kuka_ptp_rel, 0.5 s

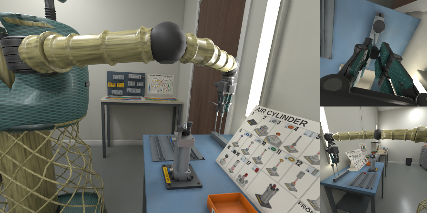R joints 97 24 80 64 99 86 -50, 949 -130 204, -1 0 -100, 100 -2 -1, 17. Torso joints 712. Base. Camera 471 -862 376, 16 96 -22, 99 -15 6

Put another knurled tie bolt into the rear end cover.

PTP_REL {A1 3.48, A2 3.12, A3 0.50, A4 7.19, A5 1.45, A6 2.21, A7 4.02}
GRIP(9.3)
